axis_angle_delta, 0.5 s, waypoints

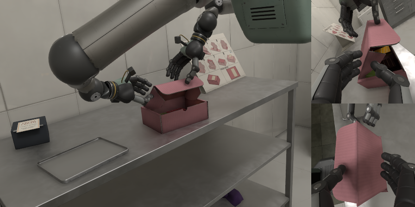R 483 -11 977, 13 57 -81, 99 -13 7, 76, tips 0 -47 145, 23 47 147, 0 47 147, -23 47 147. L 519 130 951, 7 -96 -27, -79 11 -60, 18, tips 0 25 144, 23 -11 146, 0 -11 147, -23 -13 146. Base. Camera -317 743 1214, 76 -59 -29, -63 -77 -10

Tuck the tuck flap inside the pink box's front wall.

right position: 0.0 0.0 -0.1; rotation: -0.20 -0.97 0.12 0.2; gripper: 7.7; thumb: 0.0 0.0 0.0; index: 0.0 0.0 0.0; middle: 0.0 0.0 0.0; ring: 0.0 0.1 0.0
left position: 7.1 3.7 -0.1; rotation: 0.70 -0.53 -0.48 25.1; gripper: 5.9; thumb: 0.0 1.9 0.0; index: 0.0 -2.5 0.0; middle: 0.0 -2.5 0.0; ring: 0.0 -2.3 0.0
base: 0.0 0.0 0.0
